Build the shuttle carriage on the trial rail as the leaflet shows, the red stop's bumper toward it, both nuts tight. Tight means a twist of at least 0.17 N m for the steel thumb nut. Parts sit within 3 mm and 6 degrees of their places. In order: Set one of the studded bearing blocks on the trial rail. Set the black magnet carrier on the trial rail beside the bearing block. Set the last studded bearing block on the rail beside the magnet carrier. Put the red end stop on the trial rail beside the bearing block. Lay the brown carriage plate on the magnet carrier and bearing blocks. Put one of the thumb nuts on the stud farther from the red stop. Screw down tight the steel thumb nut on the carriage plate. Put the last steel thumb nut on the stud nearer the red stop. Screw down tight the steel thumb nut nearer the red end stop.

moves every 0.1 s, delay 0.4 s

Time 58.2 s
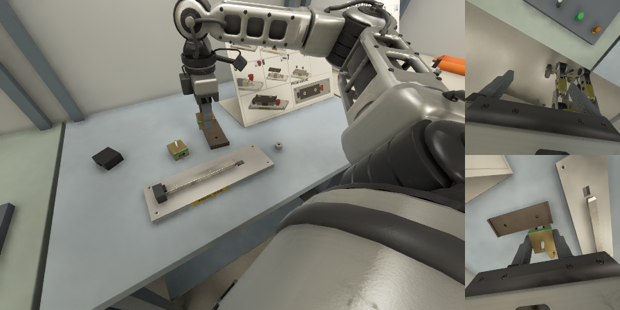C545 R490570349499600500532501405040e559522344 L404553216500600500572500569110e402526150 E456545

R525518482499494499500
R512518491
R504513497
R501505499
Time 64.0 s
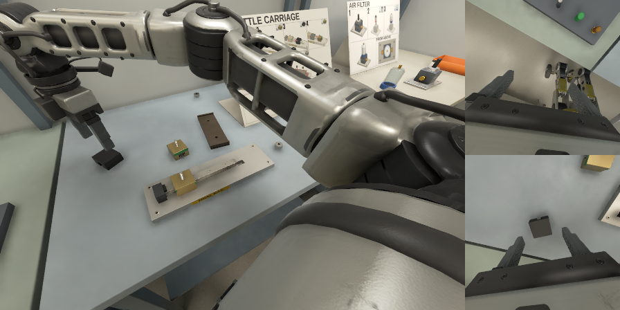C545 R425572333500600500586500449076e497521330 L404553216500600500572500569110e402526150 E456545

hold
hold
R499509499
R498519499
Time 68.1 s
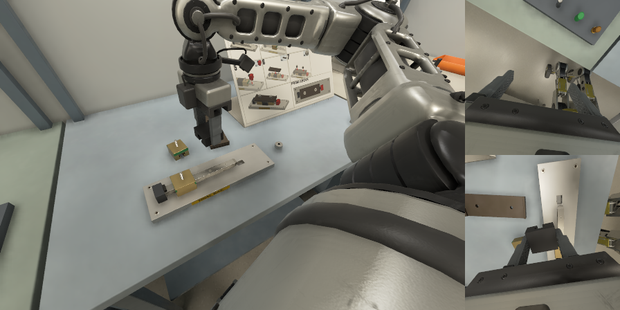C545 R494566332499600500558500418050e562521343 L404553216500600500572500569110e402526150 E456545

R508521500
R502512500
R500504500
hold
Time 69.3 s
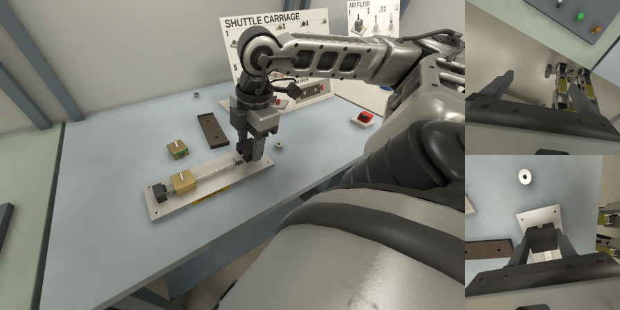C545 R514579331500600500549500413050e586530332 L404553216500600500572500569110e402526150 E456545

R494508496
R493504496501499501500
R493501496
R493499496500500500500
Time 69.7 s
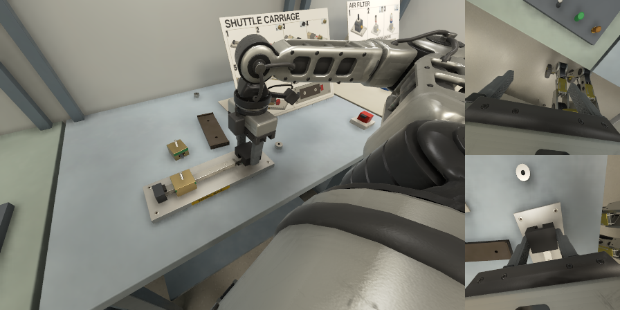C545 R513581331500600500549499413050e585530332 L404553216500600500572500569110e402526150 E456545

R492499495
R487499493e486494508
R481500489e479493512
R475500486e470491514
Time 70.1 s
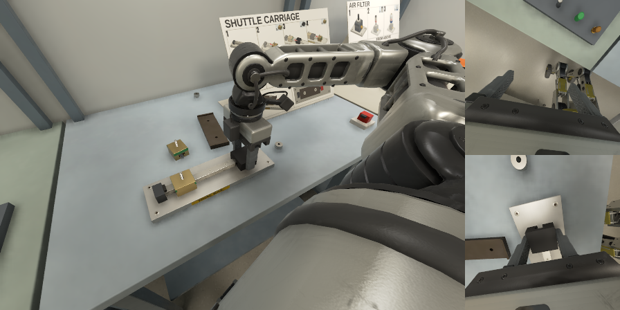C545 R510584329500600500549500413050e583530334 L404553216500600500572500569110e402526150 E456545

R472500483e466493515
R470500483e461493513
R471500483
R477500487
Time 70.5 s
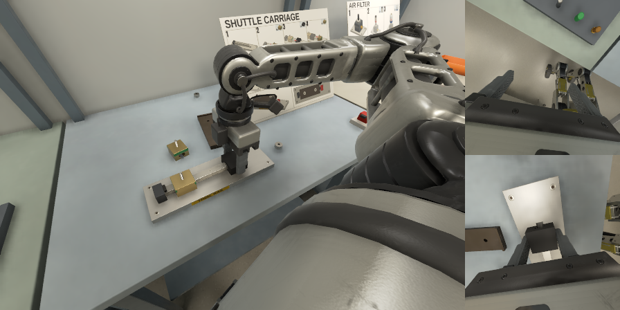C545 R504584325500600500549500413050e576529338 L404553216500600500572500569110e402527150 E456545

R483500491
R490500494
R494500496
hold
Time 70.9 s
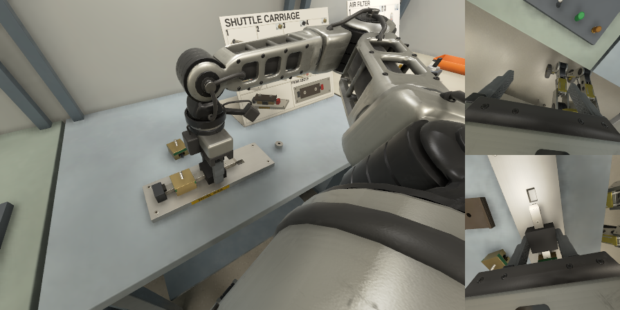C545 R491583318500600500549500413050e560525344 L404552216500600500572500569110e402526151 E456545

hold
hold
R500500500500500500516
hold
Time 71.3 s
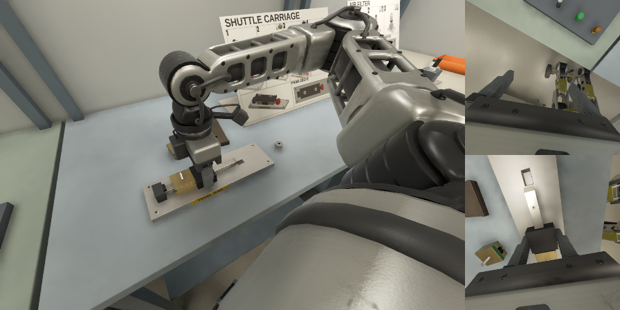C545 R487583316500600500549500413050e553524345 L404552216500600500572500569110e402526151 E456545

hold
hold
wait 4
R500489500
R499478501500503500500
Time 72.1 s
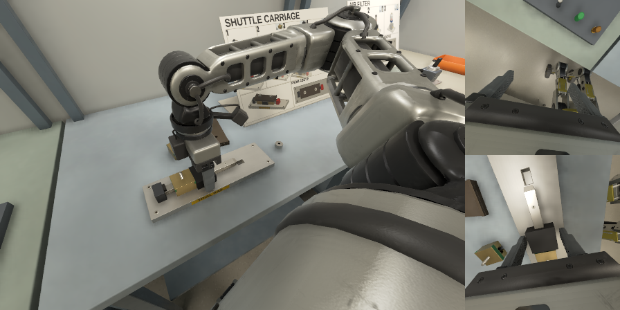C545 R487583316500600500549500413066e553524345 L404552216500600500572500569110e402526151 E456545

R495470506500518500500
R491468512500535500500
R485475518500544500500
R480486524500547500500e488490500
R475494530500549500500e484491500
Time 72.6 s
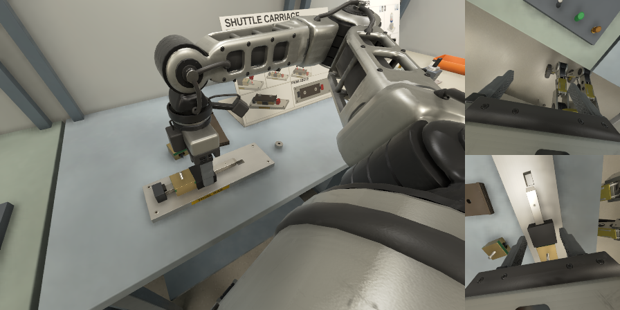C545 R487577317500600500545500411066e553522345 L404552216500600500572500569110e402526151 E456545

R473498533500549500500e481493500
R474502532500549500500
R478505528501545500500
R484511520501528500500
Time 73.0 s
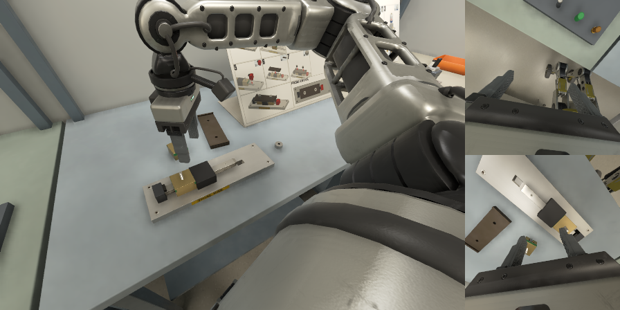C545 R480568325500600500481500402066e550518344 L404552216500600500572500569110e402526150 E456545

R490514513
R495510507500501501500
R498504503
hold
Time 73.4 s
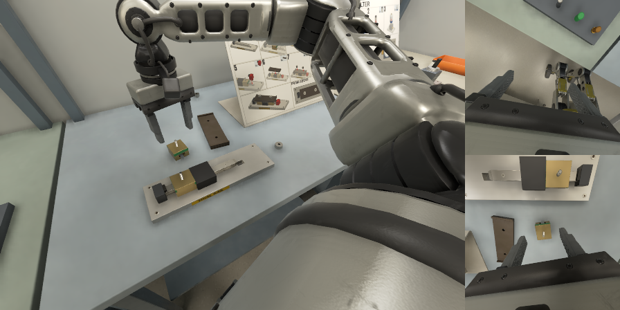C545 R470569337500600500427500432066e542516345 L404553216500600500572500569110e402526150 E456545

hold
hold
hold
hold
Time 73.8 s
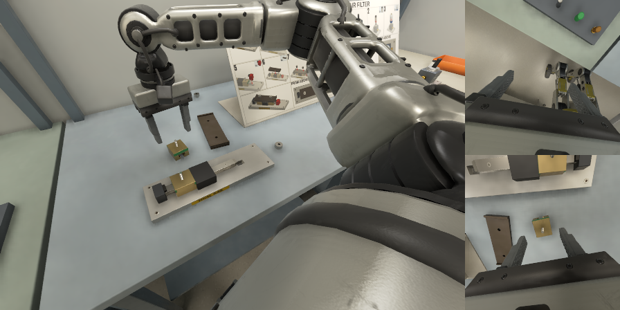C545 R467573341500600500421500438066e540518345 L404553216500600500572500569110e402526150 E456545

R500509499
R500519499500501500500
R500525499
R500525499
R500522499
R500517500
R501510500
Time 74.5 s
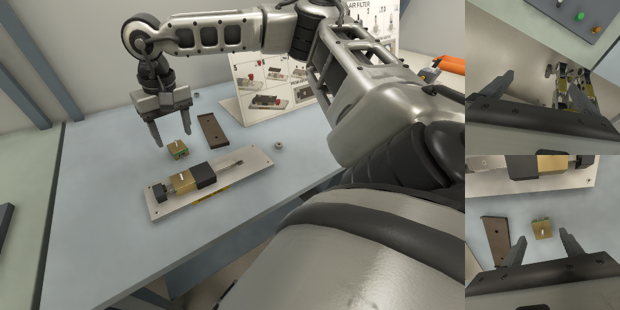C545 R467577341500600500421500439066e540520345 L404553216500600500572500569110e402526150 E456545

hold
R500500500
R500499500500500500460
R500499500500500500460
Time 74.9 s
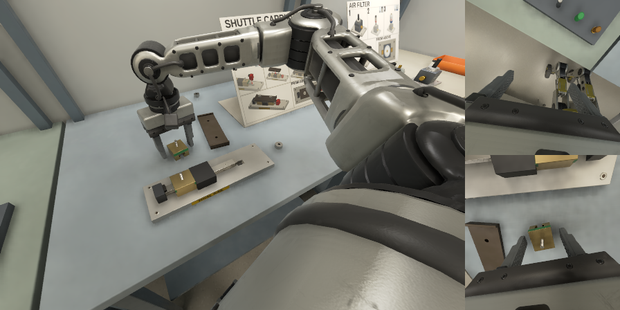C545 R467585340500600500421500439066e539524346 L404553216500600500572500569110e402526150 E456545

R500500500500500500460
R499500500500500500490
R499500500500500500490
R500500500500500500490
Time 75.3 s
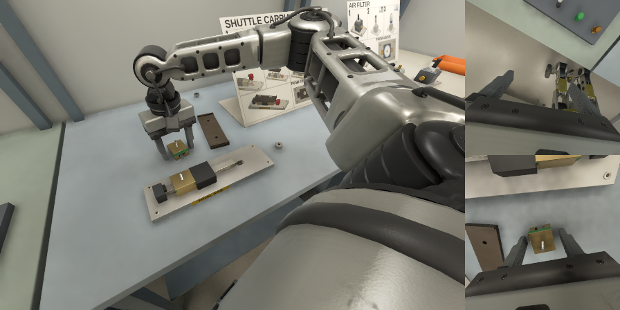C545 R468587340500600500421500439049e539524346 L404553216500600500572500569110e402526150 E456545

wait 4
R500491500
R501480500500498500500
R506470499501489500500
R514466497500477500500e515486498
R526473495500467500500e526491498
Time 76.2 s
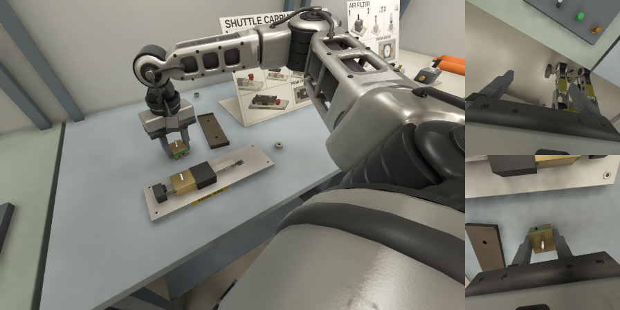C545 R467587340500600500421500439040e539524346 L404553216500600500572500569110e402526150 E456545

R537484493500460500500e536497497
R547493491500458500500
R554497490500457499500
R557499489500457499500
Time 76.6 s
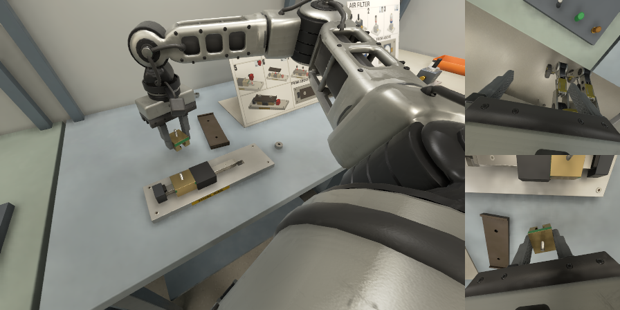C545 R471576340500600500432500426040e543520345 L404553216500600500572500569110e402526150 E456545

R556501490500458499500
R549505491499461499500
R540509492499466499500
R526513495500480500500
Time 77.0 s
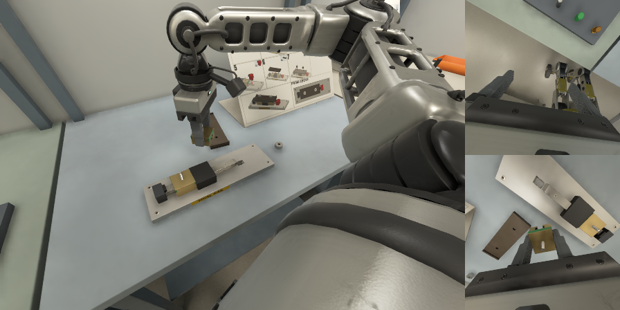C545 R490572336499600501487501401040e562521343 L404553216500600500572500569110e402526150 E456545

R513514498500493500500
R505509499
R501503500
R500500500
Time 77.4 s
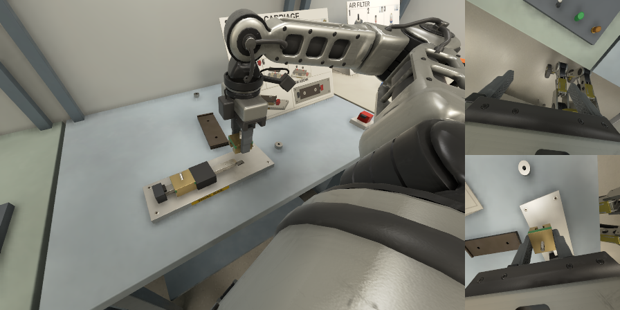C545 R511574332500600500544500410040e582528334 L404553216500600500572500569110e402526150 E456545

hold
hold
hold
hold
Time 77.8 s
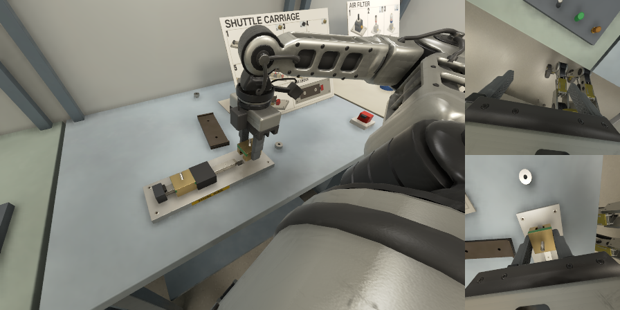C545 R514578331500600500549500413040e586530332 L404553216500600500572500569110e402526150 E456545

R498505499
R496511498
R495511497
R494508496
R494504496
R494501496
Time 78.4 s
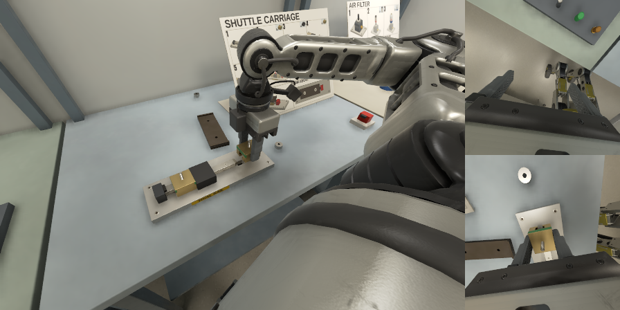C545 R514580331500600500549500413040e586530332 L404553216500600500572500569110e402526150 E456545

R494499497
R493499496
R490499494
R486499492e484492508
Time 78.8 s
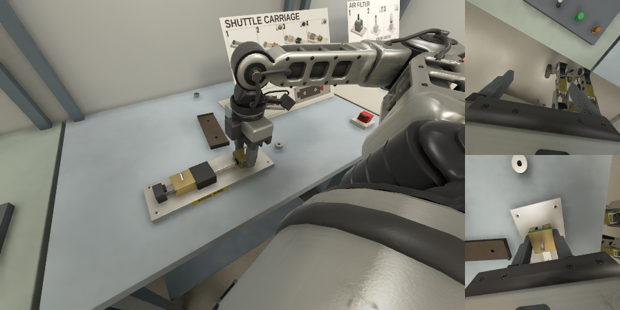C545 R511584330500600500549500413040e584530334 L404553216500600500572500569110e402526150 E456545

R480499489e478492512
R477499487e472493513
R480500488e474494510
R486499492
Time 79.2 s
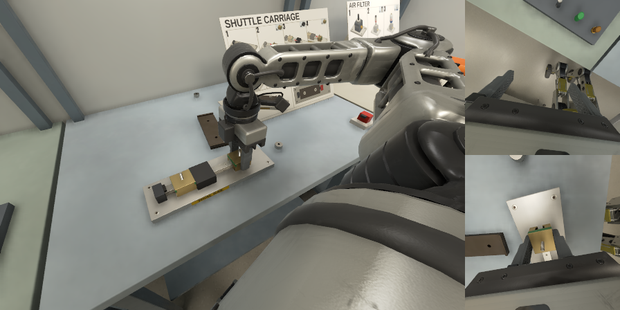C545 R507583327500600500549500413040e580529336 L404553216500600500572500569110e402526150 E456545

R492499495
R495500497
hold
hold
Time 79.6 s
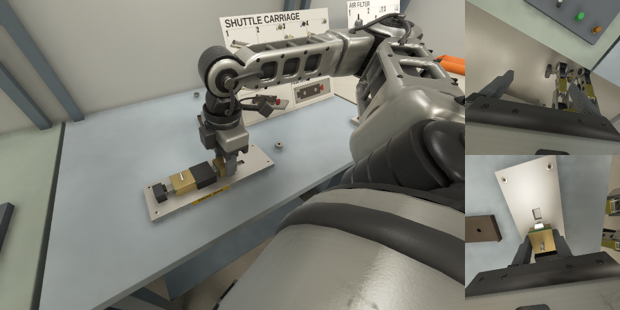C545 R500583323500600500549500413040e569526341 L404553216500600500572500569110e402526150 E456545

hold
R500500500500500500516
hold
hold
hold
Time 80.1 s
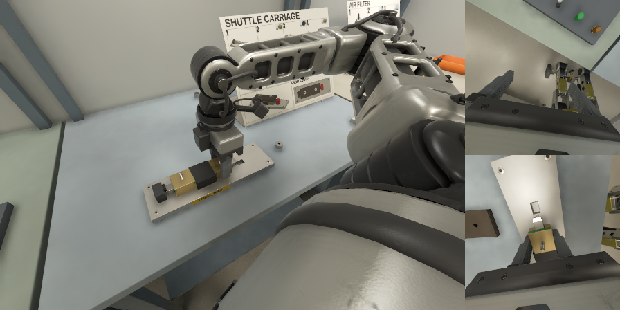C545 R497583322500600500549500413040e566525342 L404552216500600500572500569110e402526151 E456545

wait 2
R500491500
R501480500500500500503
R508469504
R518464509
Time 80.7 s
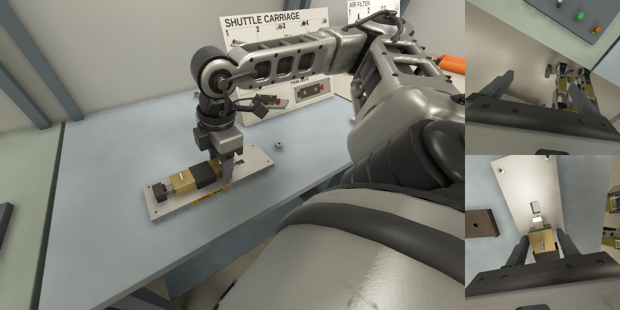C545 R497583322500600500549500413056e566525342 L404552216500600500572500569110e402526151 E456545

R534473516
R547486522500499500500
R554496525
R555499526
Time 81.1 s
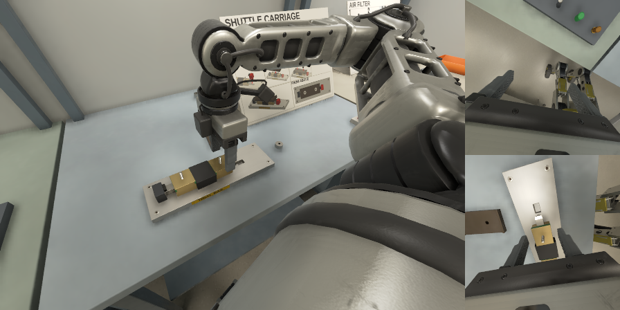C545 R499573323500600500549500413059e568523341 L404552216500600500572500569110e402526151 E456545

R555501526
R555501526
R555501526500499499500
R555501526
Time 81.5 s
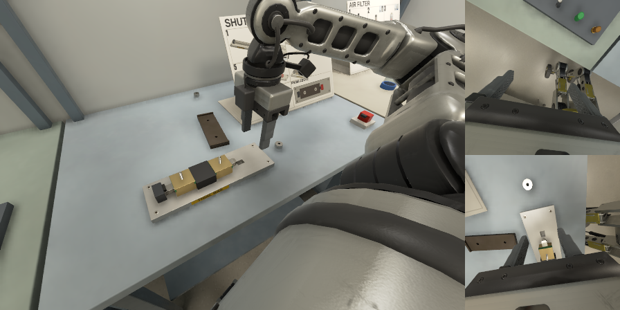C545 R519567332499600500550501413059e587528331 L404552216500600500572500569110e402526150 E456545

R555501526e521498467
R555501526e518486469
R555500526e514479473 Le500499499
R555500526e510474477 Le500500500
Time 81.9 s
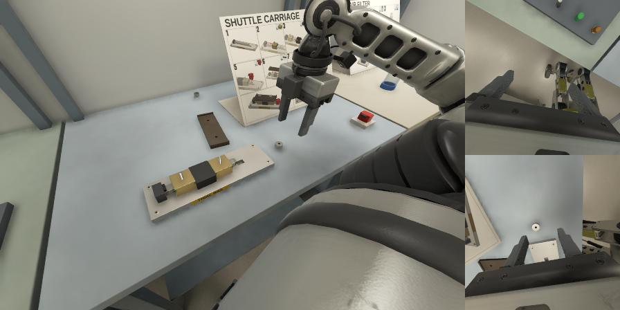C545 R543567343499600500550500414059e603537315 L404552216500600500572500569110e402526151 E456545

R555500527501499499500e506478484
R555500527
R555501527
R555501526
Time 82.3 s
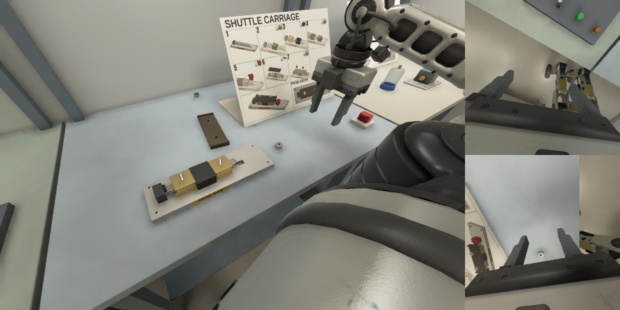C545 R566568354499600499550500414059e610534301 L404553216500600500572500569110e402526150 E456545

R551501525
R546502522e495502512
R535504517
R523505511
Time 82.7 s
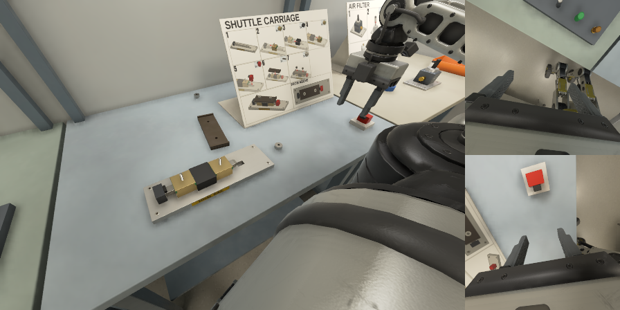C545 R587568363499600500551500414059e612528297 L404553216500600500572500569110e402527150 E456545

R511504507
hold
R501501501500499499500
hold
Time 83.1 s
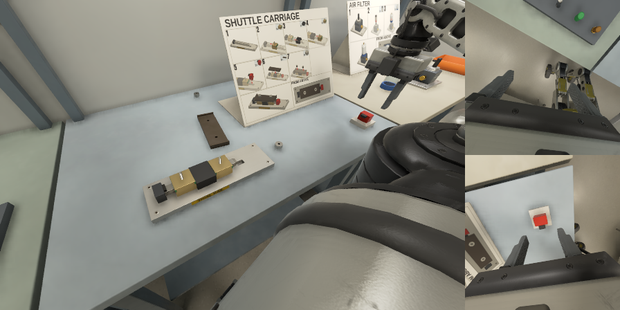C545 R607568372499600500551500414059e610527301 L404552216500600500572500569110e402526150 E456545

hold
hold
hold
R501510501
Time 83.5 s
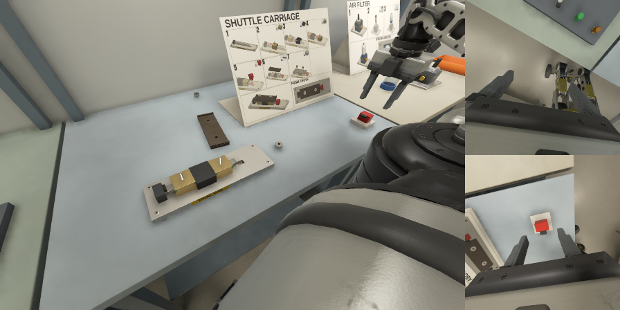C545 R609569373500600500552500415059e610527302 L404552216500600500572500569110e402526151 E456545

R501519501
R502524502500501500500
R502525502
R501522501
R500517500
R500510500
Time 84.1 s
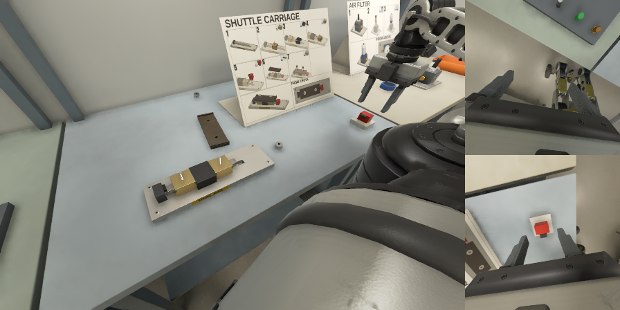C545 R610573374500600500552500415059e610528302 L404552216500600500572500569110e402526151 E456545

hold
hold
R500499500500500500460
R500500500500500500460
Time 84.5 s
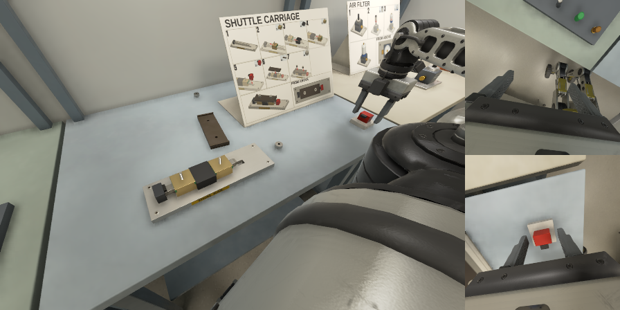C545 R610583374500600500551500414059e610528302 L404552216500600500572500569110e402526151 E456545

R500500500500500500460
R500500500500500500490
R500500500500500500490
R500500500500500500490
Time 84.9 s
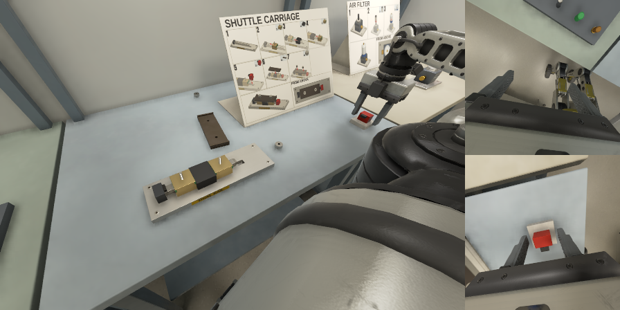C545 R610584374500600500551500414045e610528302 L404552216500600500572500569110e402526151 E456545

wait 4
R500490500
R499479499e500500501
R496466497
R489459495
R474464488
R459474481500501500500e503485490
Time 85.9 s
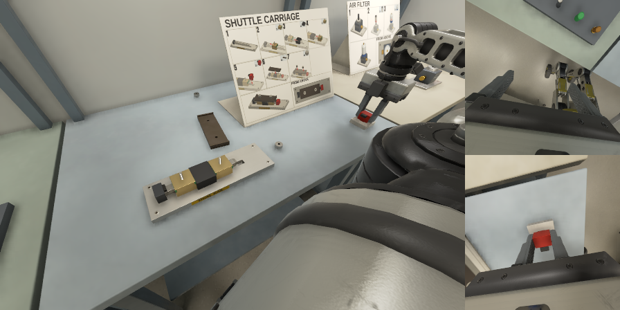C545 R610582374500600500551500414031e610528302 L404552216500600500572500569110e402526150 E456545

R450487477e503483488
R446496475
R444500475
R445501475
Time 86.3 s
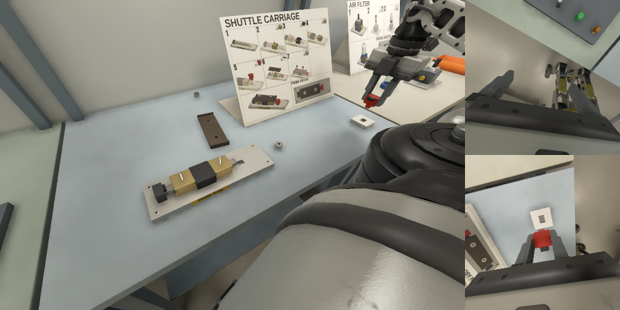C545 R606568373500600500551500414031e610526301 L404552216500600500572500569110e402526151 E456545

R444501475
R444501475e496505513
R444501474499501501500e493506519
R444500474e490508525
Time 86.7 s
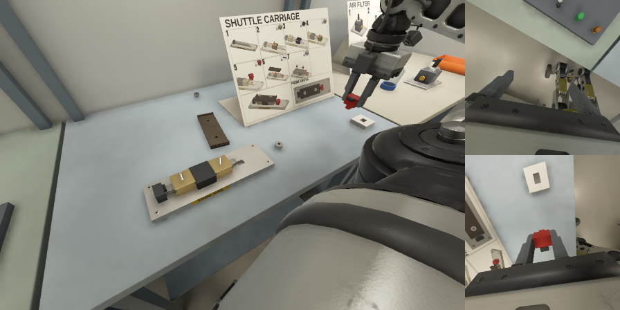C545 R582563362501600501551500414031e611522297 L404552216500600500572500569110e402526151 E456545

R444501474
R444500475
R445501475
R445501475
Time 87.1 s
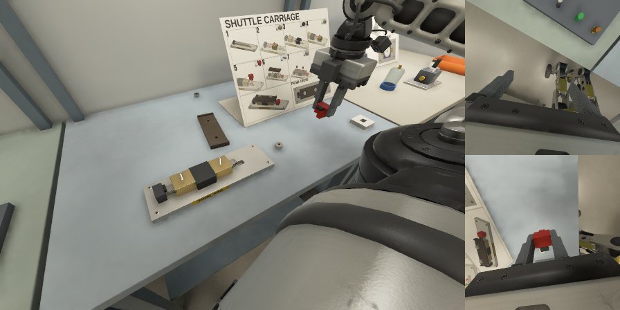C545 R558563351501600501550500413031e609523302 L404553216500600500572500569110e402526151 E456545

R446502475500501501500
R448505476
R458515481e460513530
R470525486
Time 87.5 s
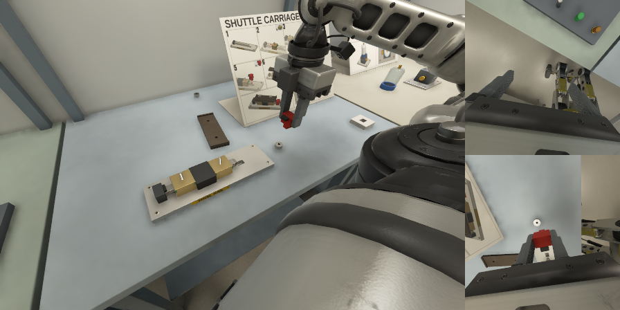C545 R538563341501600500550500413031e600527318 L404553216500600500572500569110e402526151 E456545

R484525493
R494520497
R499512499
hold
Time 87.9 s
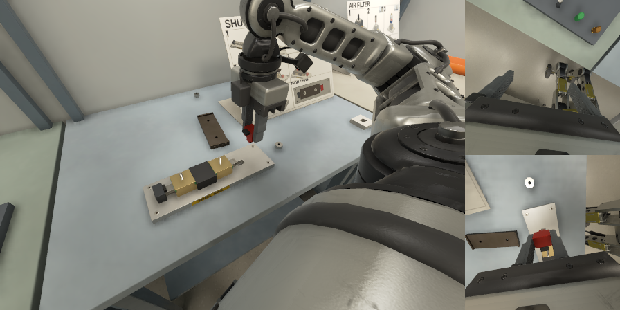C545 R513567330500600500549500413031e582535335 L404553216500600500572500569110e402526150 E456545

hold
hold
hold
hold
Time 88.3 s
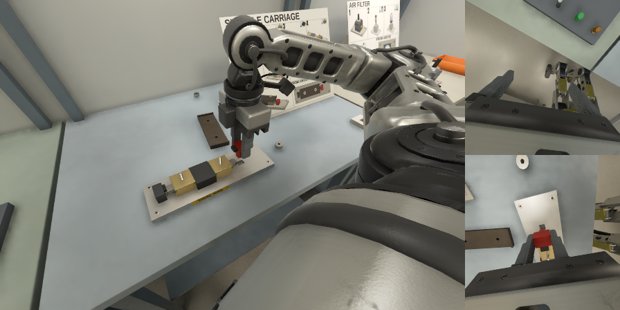C545 R509575328500600500549500413031e579537337 L404552216500600500572500569110e402526151 E456545

hold
R500507501
R501513501
R501513500
R500508500
R500506500
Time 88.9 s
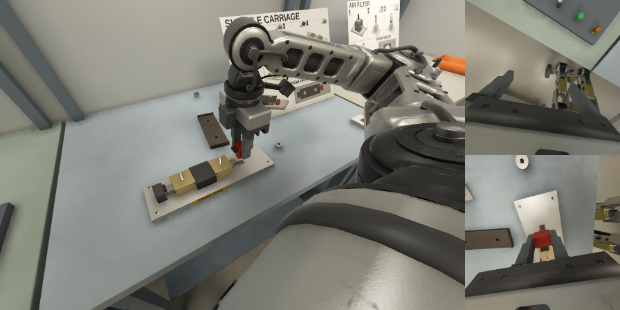C545 R509576328500600500549500413031e579537336 L404552216500600500572500569110e402526151 E456545

R500506500
R500506499
R500507500
R500506500
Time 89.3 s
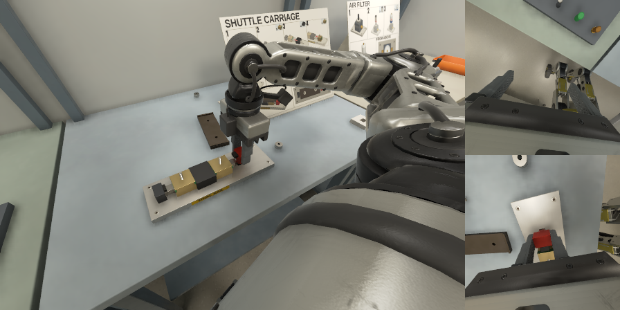C545 R509580329500600500549500413031e580538336 L404552216500600500572500569110e402526151 E456545

R500505500
hold
hold
R500500500
